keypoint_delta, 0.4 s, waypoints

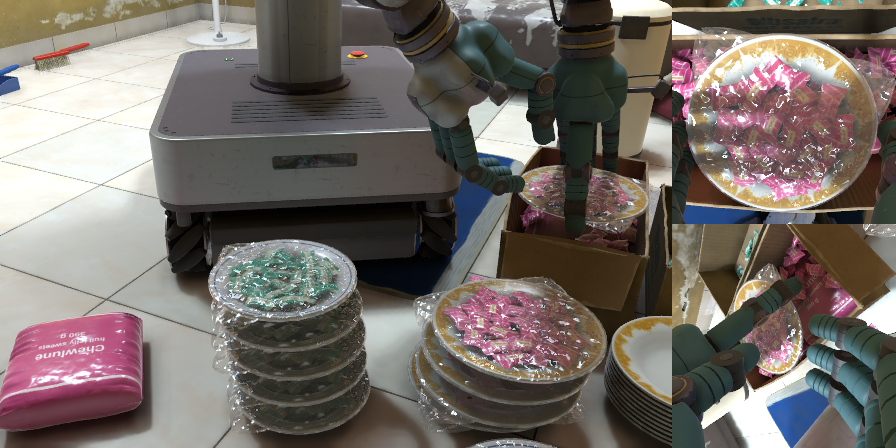R 281 355 923, 64 74 20, -71 67 -22, 55, tips 0 -44 232, 37 40 234, 0 40 234, -37 40 234. L 425 457 1003, 15 99 -3, -40 3 -92, 202, tips 0 126 229, 37 -123 231, 0 -123 231, -37 -123 231. Camera 626, 0 46 89, 100 0 0

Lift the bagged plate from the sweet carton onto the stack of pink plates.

R502502502495505497504497500t500502500i500496500m500496500r500496500 L500502501500499499500500499t500497500i500510503m500502501r500510503
